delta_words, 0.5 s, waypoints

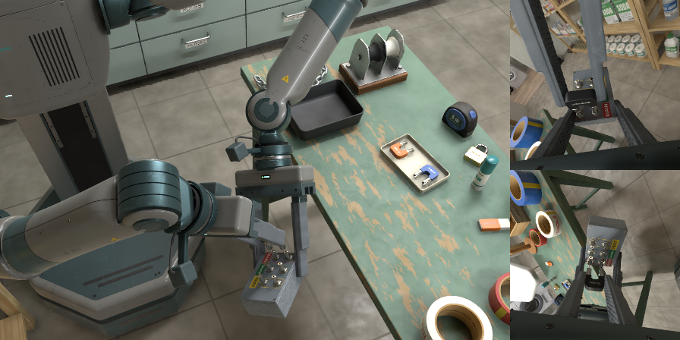R 15 701 397, 54 81 24, -83 47 29, 34. L 41 773 381, 7 59 -81, -83 49 28, 70. Camera 905, 0 80 60, 100 0 0

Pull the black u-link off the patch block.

R left 4 up 2 away 2 tipnear 2 tipright 4 close 34 L left 1 up 1 tipaway 0 close 10
